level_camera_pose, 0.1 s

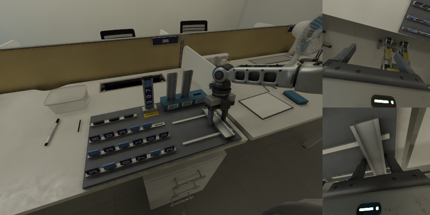R 248 430 391, 8 97 -24, 95 0 31, 57. L -379 156 46, 0 100 0, 95 0 31, 110. Base. Head -18 42. Camera 459, 0 67 74, 100 0 0
R562607348508597476595500531057 L405539261500600500595500531110 B500500500 E500500

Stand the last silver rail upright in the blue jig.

R562607348508597475595500531017
